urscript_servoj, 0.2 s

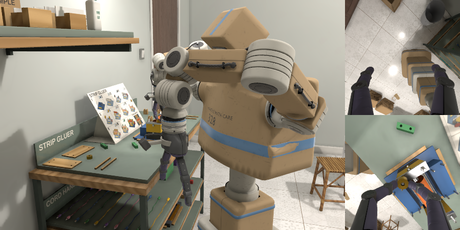R joints 49 134 -60 118 -71 23 165, 92 -599 944, 1 0 -100, 19 -98 0, 20, tips 0 -18 145, 0 19 146. L joints 125 26 -106 100 -84 29 -109, 391 219 995, 0 0 -100, 0 -100 0, 126, tips 0 75 146, 0 -74 147. Torso joints 442. Base. Camera 689 853 1354, -41 -88 -24, -91 42 -1
servoj([0.8577, 2.3360, -1.0536, 2.0667, -1.2412, 0.3948, 2.8862]) # right
rq_move(216) # right
set_thumb([0.000, -0.018, 0.145]) # right
set_index([0.000, 0.019, 0.146]) # right
servoj([2.1863, 0.4622, -1.8560, 1.7540, -1.4656, 0.5019, -1.8969]) # left
rq_move(0) # left
set_thumb([0.000, 0.075, 0.146]) # left
set_index([0.000, -0.074, 0.147]) # left
set_torso([0.442])
set_base([0.000, 0.000, 0.0000])

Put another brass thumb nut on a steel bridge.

servoj([0.8173, 2.3400, -1.0350, 2.0587, -1.2276, 0.4102, 2.5974]) # right
rq_move(206) # right
set_thumb([0.000, -0.021, 0.145]) # right
set_index([0.000, 0.022, 0.146]) # right
